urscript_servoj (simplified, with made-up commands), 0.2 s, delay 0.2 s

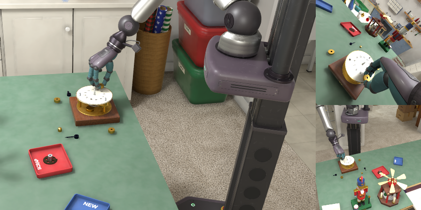R joints 57 70 45 105 139 -7 139, 514 -58 97, 0 0 -100, 76 65 0, 13, tips 12 32 124, 24 59 125, 6 62 125, -10 43 56, -22 42 51. Torso joints 845. Base. Camera 260 1416 977, 2 -84 -54, -99 -9 11
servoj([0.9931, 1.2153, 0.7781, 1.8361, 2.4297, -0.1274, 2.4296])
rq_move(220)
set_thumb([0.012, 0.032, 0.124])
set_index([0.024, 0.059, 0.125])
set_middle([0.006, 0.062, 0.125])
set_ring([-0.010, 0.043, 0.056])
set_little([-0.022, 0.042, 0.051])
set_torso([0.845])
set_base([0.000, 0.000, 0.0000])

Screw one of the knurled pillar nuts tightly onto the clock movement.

servoj([0.9928, 1.2132, 0.7796, 1.8340, 2.4285, -0.1275, 2.4283])
rq_move(202)
set_thumb([0.012, 0.027, 0.124])
set_index([0.023, 0.064, 0.125])
set_middle([0.006, 0.066, 0.125])
